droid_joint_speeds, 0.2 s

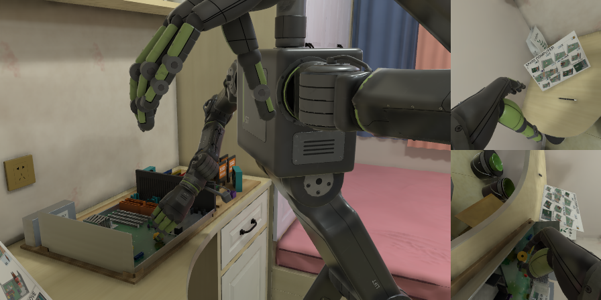R joints 2 70 -65 133 -25 -38 21, 293 -205 43, 58 -22 -79, 35 94 0, 10, tips 15 28 124, 15 63 125, 7 43 74, -10 41 66, -21 40 59. L joints 89 104 -41 120 104 -95 21, 283 429 474, 0 -2 -100, -100 0 0, 96, tips 15 12 123, 21 -106 124, 4 -106 125, -13 -107 122, -28 -104 102. Torso joints 459. Base. Camera 356 795 531, -23 -94 -25, -97 24 -1

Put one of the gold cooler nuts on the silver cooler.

[0.78, 0.25, -0.23, -0.01, 1.84, 0.37, -0.58, 1.00, 0.010, 0.076, -0.025, 0.011, -0.068, -0.025, 0.000, 0.000, -0.010, 0.000, -0.001, -0.012, -0.002, 0.000, -0.011, 0.00, 0.00, 0.00, 0.00, 0.00, 0.00, 0.00, 0.00, 0.000, 0.000, 0.000, 0.000, 0.000, 0.000, 0.000, 0.000, 0.000, 0.000, 0.000, 0.000, 0.000, 0.000, 0.000, 0.000, 0.000, 0.000, 0.00]
